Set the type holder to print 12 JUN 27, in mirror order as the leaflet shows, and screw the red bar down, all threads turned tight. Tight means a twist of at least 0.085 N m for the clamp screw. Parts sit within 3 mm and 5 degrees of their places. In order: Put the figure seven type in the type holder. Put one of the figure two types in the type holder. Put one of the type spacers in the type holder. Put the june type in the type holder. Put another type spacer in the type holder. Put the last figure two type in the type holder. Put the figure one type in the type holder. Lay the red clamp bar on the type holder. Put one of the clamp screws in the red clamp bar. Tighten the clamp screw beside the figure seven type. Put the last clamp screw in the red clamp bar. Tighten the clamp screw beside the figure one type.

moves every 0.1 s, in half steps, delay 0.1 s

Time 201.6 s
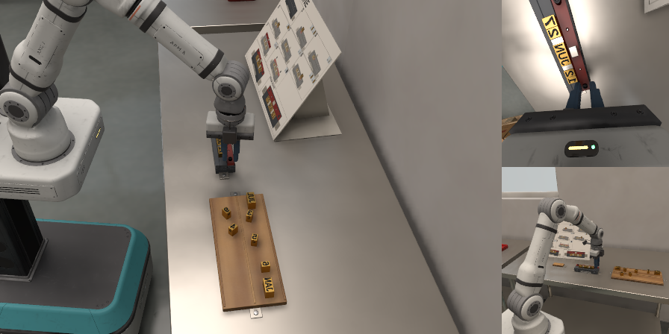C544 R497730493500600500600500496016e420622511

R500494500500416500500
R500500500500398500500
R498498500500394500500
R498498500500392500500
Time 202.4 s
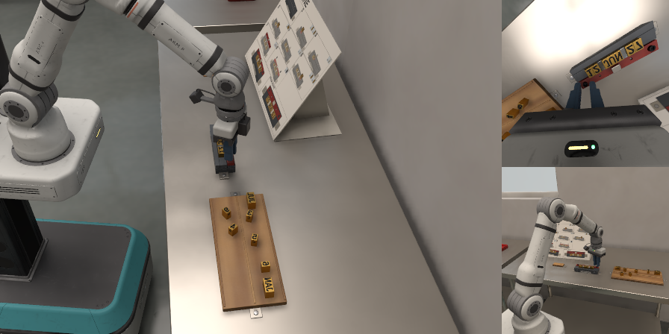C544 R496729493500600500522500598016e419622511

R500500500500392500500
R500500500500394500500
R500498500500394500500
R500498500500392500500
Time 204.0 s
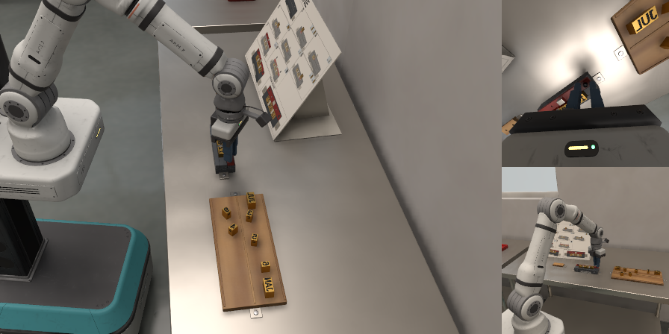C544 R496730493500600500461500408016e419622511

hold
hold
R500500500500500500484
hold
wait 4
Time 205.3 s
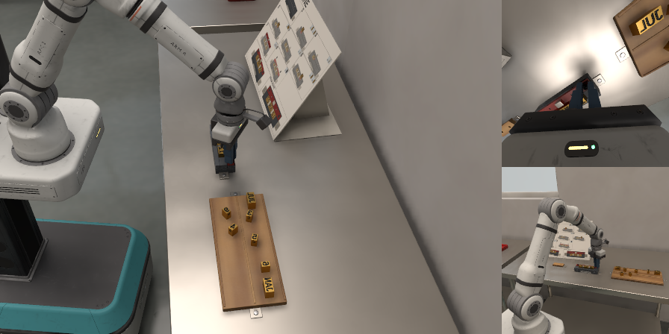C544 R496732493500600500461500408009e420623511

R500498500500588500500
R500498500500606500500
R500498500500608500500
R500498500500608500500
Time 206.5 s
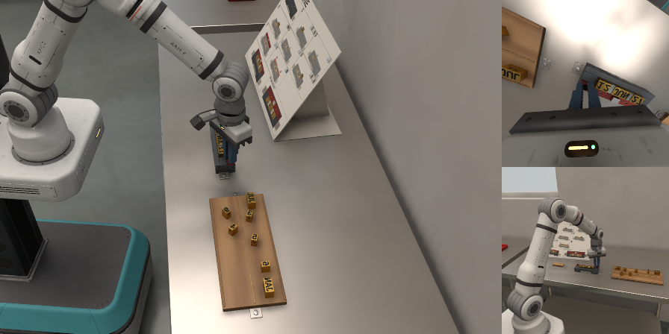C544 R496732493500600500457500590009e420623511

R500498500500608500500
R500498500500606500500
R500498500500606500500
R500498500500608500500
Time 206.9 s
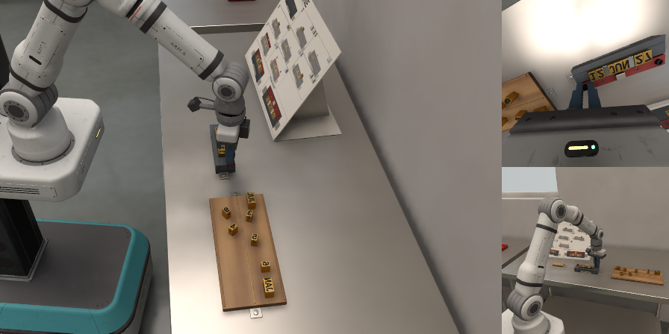C544 R496732493500600500524500597009e420623511

R500498500500608500500
R500498500500608500500
R500498500500608500500
R500498500500606500500
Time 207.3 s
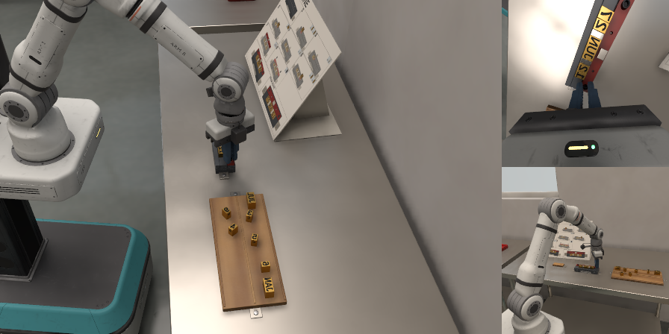C544 R496732493500600500586500550009e420623511

R500498500500600500510
R500498500500564500507
R500500500
hold
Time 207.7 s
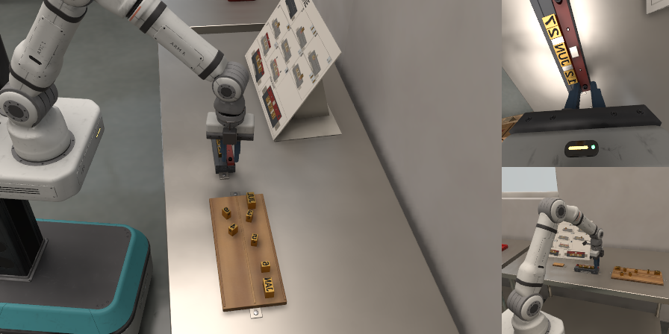C544 R496732493500600500600500495019e420623511

R500500500500500500500
hold
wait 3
R498488500
R498478500500492500500
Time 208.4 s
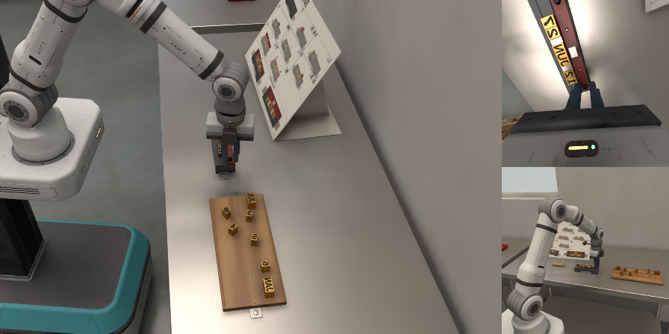C544 R496731493500600500600500495016e420622511

R500482500500454500500
R500492500500412500500
R500498500500392500500
R500500500500388500500
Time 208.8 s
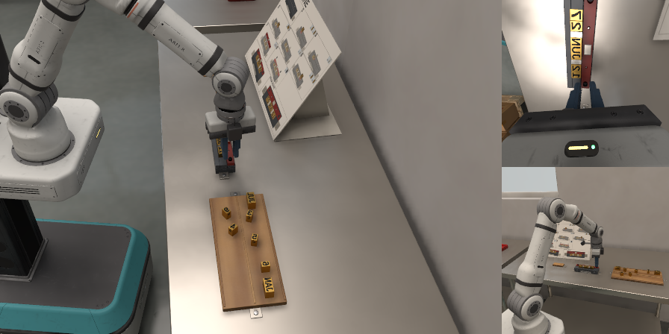C544 R496729493500600500588500547016e419622511

R500500500500386500500
R500500500500386500500
R500498500500388500500
R500500500500388500500
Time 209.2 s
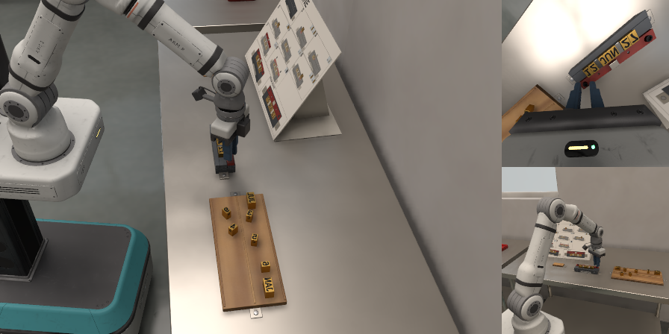C544 R496729493500600500534500594016e419622511

R500500500500386500500
R498500500500386500500
R500498500500388500500
R500500500500388500500
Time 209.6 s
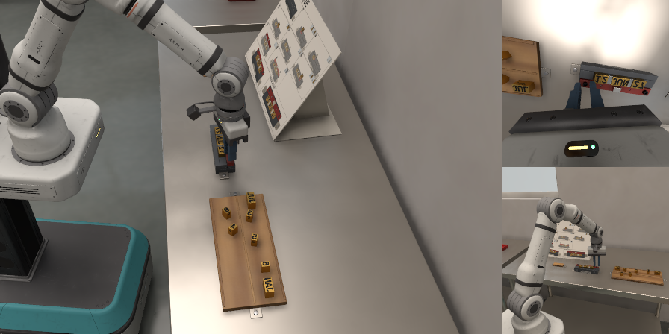C544 R496729493500600500453500588016e419622511

R500500500500386500500
R500500500500386500500
R500498500500388500500
R500502500500396500500
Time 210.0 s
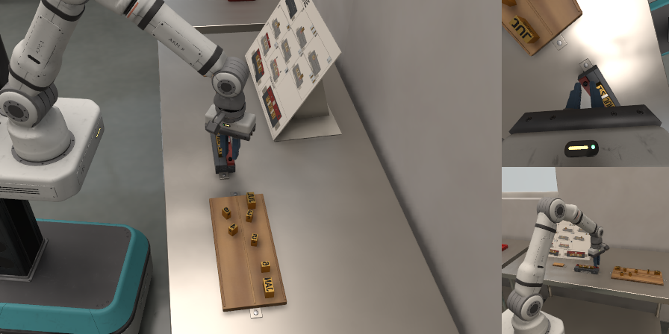C544 R496729493500600500401500515016e419622511

R500512500500434500500
R498522500500474500500
R500516500
R500506500
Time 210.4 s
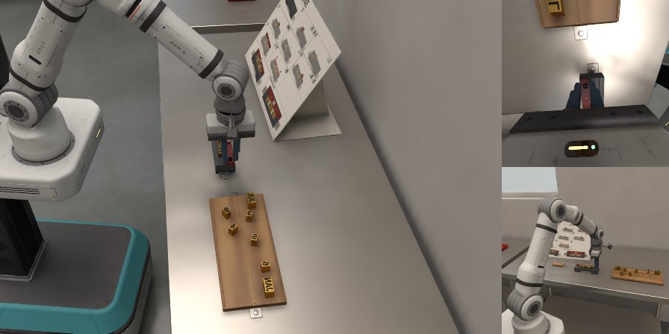C544 R496732493500600500401500484016e420622511

hold
R498500500500502500484
hold
hold
hold
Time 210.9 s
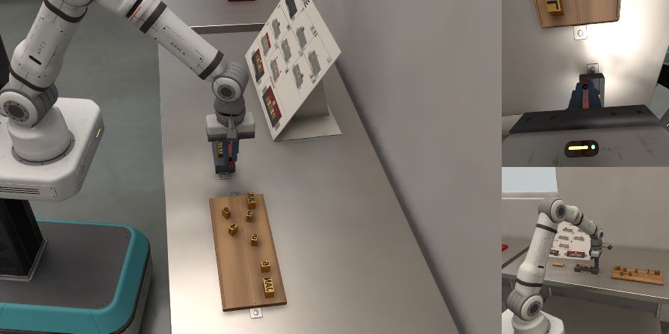C544 R496732493500600500401500485009e420623511

hold
hold
R500500498500544500500
R500500498500590500500
R500500500500608500500
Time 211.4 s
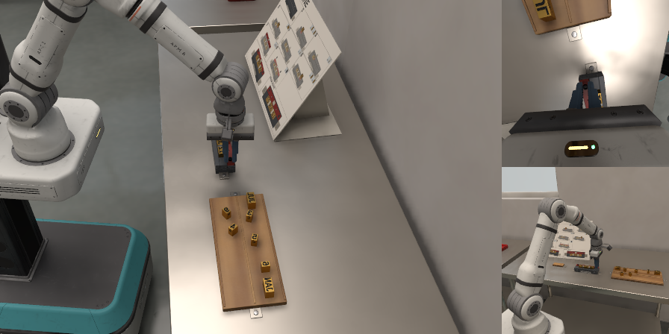C544 R496732493500600500401500517009e420623511

R500500500500610500500
R500500500500610500500
R500500500500610500500
R500500500500610500500
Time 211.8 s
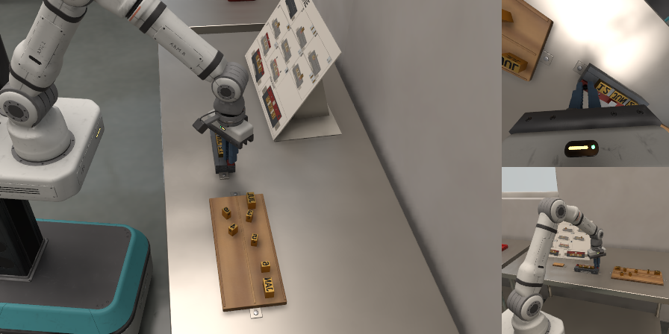C544 R496732493500600500436500577009e420623511

R500500500500612500500
R500500500500612500500
R500500500500602500510
R500500500500564500507
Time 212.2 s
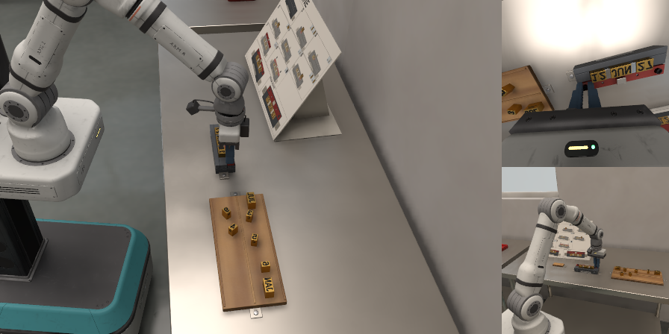C544 R496732493500600500512500599009e420623511

R500500500500524500500
hold
R500498500
R500488500500500500500
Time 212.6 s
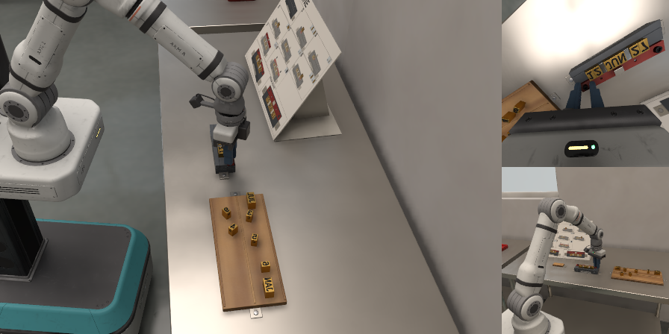C544 R496732493500600500530500595016e420623511

R500480500
R500482500
R500490500
hold
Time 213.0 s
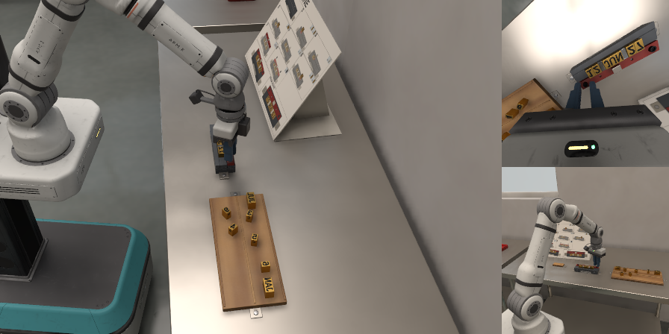C544 R496729493500600500531500595016e419622511

R500498500
R500498500
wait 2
R500500500500454500500
R500502500500408500500
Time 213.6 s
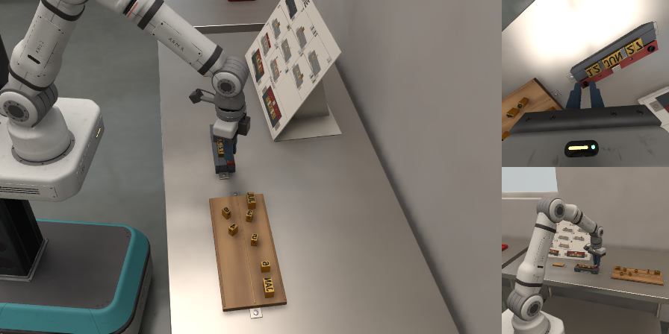C544 R496728493500600500527500596016e419622511

R500502500500388500500
R500500500500386500500
R500498500500386500500
R500498500500388500500
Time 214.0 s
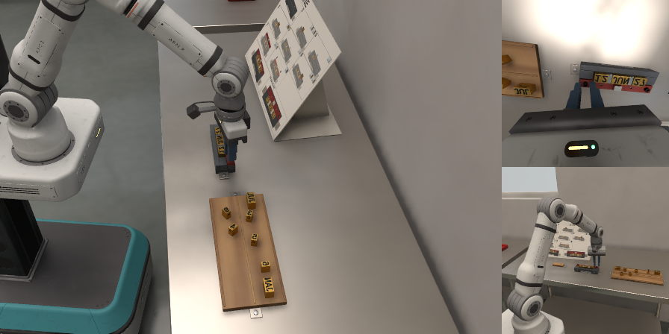C544 R496729493500600500448500586016e419622511

R500500500500388500500
R500500500500386500500
R500500500500386500500
R500502500500394500500
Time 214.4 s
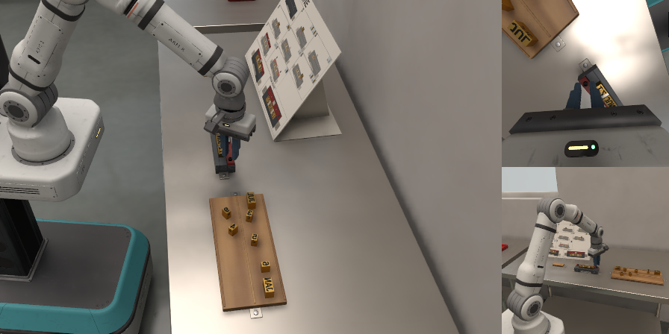C544 R497729493500600500402500519016e419622511

R500512500500434500500
R498520500500476500500
R500516500
R500506500
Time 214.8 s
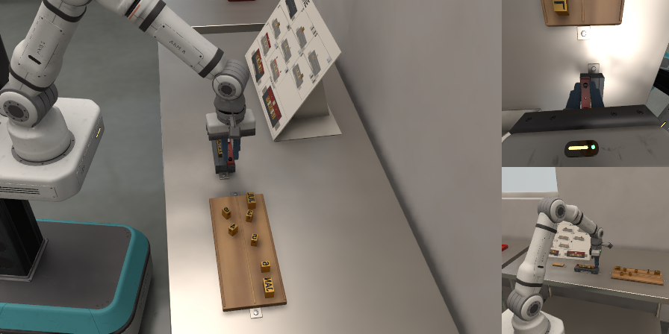C544 R496731493500600500402500479016e420622511

hold
R498500500500500500484
hold
hold
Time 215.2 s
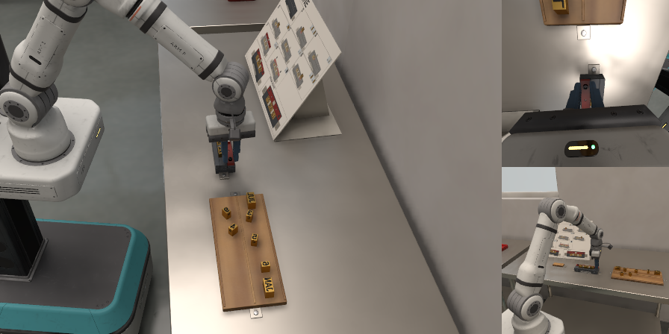C544 R496732493500600500402500479014e420623511

hold
hold
hold
R500500500500546500500
R500500500500594500500
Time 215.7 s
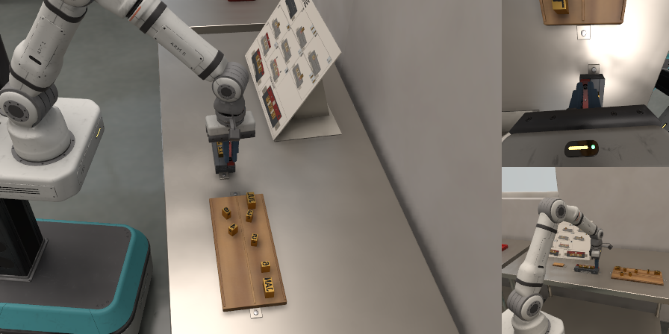C544 R496732493500600500402500482009e420623511

R500500500500612500500
R500500500500612500500
R500500500500614500500
R500498500500614500500
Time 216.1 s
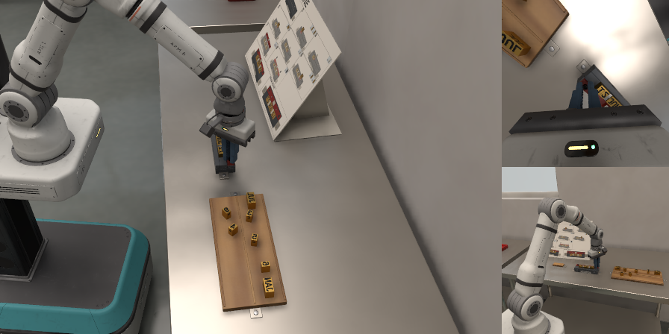C544 R496732493500600500420500559009e420623511

R500498500500614500500
R500500500500614500500
R500500500500614500500
R500500500500612500500
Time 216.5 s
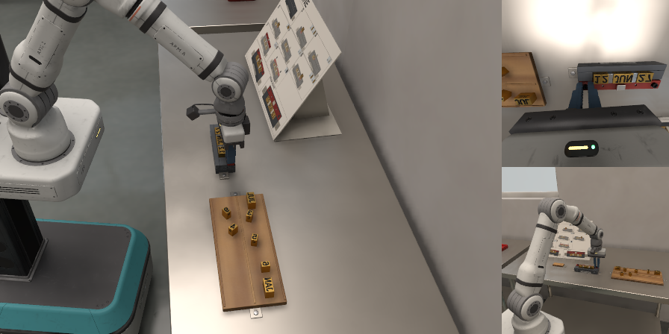C544 R496732493500600500491500600009e420623511

R500500500500612500500
R500500500500606500510
R500500500500568500507
R500500500500526500500
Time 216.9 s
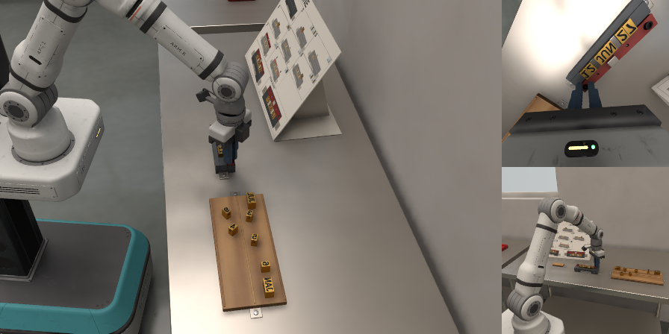C544 R496732493500600500565500576019e420623511

hold
R500498500
R500488500
R498480500
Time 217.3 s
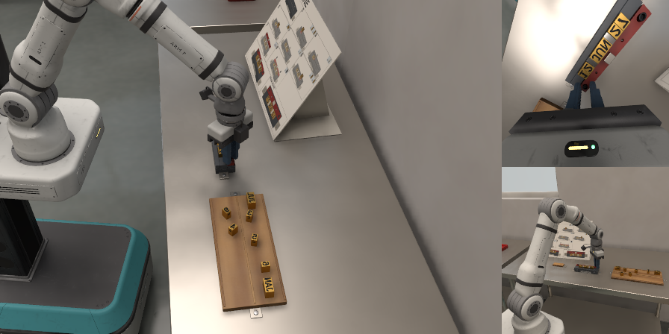C544 R497732493500600500566500575016e420623511

R498482500
R500490498
hold
R500498500
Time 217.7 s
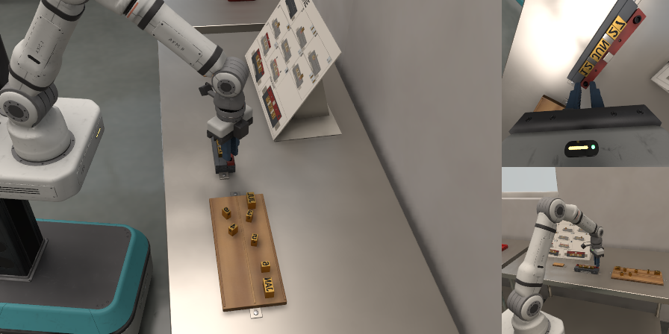C544 R496729493500600500566500575016e419622511

hold
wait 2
R500486500500500500540
R498474502500500498540
R491460513497500484540
